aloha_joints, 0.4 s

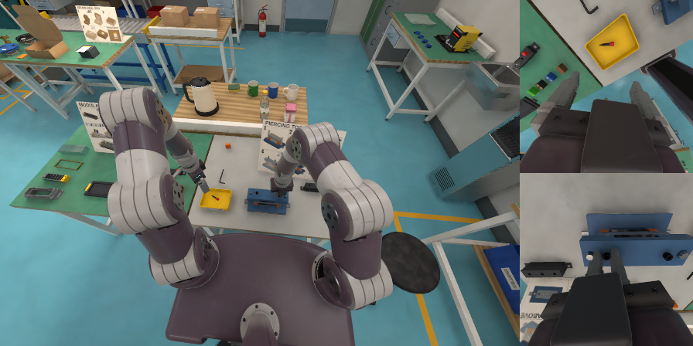R joints -23 39 39 86 0 16 -167, 405 -45 122, 0 0 -100, -18 98 0, 19. L joints 21 23 31 105 0 21 -65, 381 310 220, 0 0 -100, -70 -71 0, 94. Torso joints 851. Base. Camera 12 9 913, 54 6 -84, 10 -99 0
[0.361, 0.406, 0.538, 1.834, 0.001, 0.361, -1.139, 1.00, -0.395, 0.683, 0.677, 1.499, -0.005, 0.281, -2.918, 0.20, 0.851, 0.000, 0.000, 0.000]

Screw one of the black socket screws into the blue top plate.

[0.361, 0.406, 0.538, 1.834, 0.001, 0.361, -1.139, 1.00, -0.391, 0.681, 0.677, 1.500, 0.023, 0.280, -2.950, 0.00, 0.851, 0.000, 0.000, 0.000]
